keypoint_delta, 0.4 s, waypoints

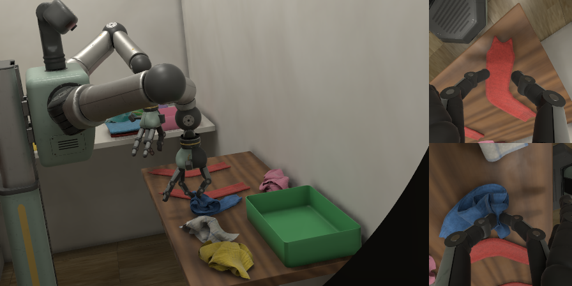R -119 622 1648, -3 100 -1, -100 -3 -3, 1, tips 0 -13 144, 23 85 142, 0 5 147, -23 87 141. L -273 593 2067, 0 100 -1, 47 1 88, 30, tips 0 25 145, 23 -103 129, 0 -23 147, -23 -100 131. Base. Camera 686, -3 27 96, 100 9 0

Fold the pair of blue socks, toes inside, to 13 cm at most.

R540479513477500495486498490t500511496i500493503m500481490r500503499 L500500500498500496502500504t500500500i500501500m500500500r500497498 B500500500
